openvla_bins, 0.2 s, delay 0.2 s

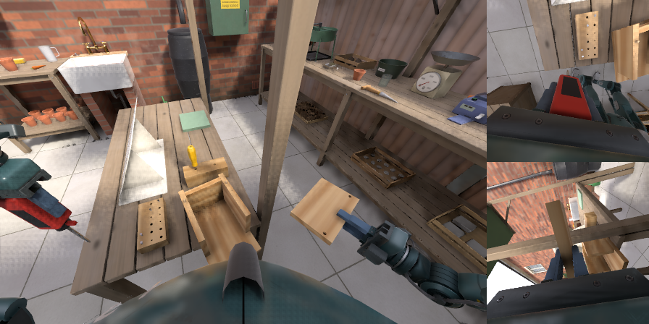R 260 148 469, -70 -50 52, 1 72 70, 17. L -397 96 349, 1 72 69, 100 -1 0, 42. Base. Head 0 44. Camera 632, 0 -72 -70

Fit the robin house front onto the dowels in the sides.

128 128 128 128 128 128 0 128 128 128 128 128 128 74 120 154 118 128 128
